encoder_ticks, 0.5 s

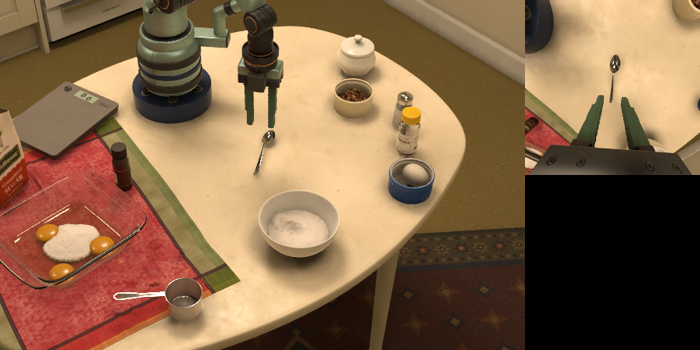R joints -51 2 138 41 58, 179 224 107, 0 0 -100, 11 99 0, 32. Camera 1506 404 1190, -73 -10 -68, -13 99 -1
1463,2066,3613,2513,2702,32

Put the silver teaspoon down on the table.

1463,2015,3595,2586,2702,32
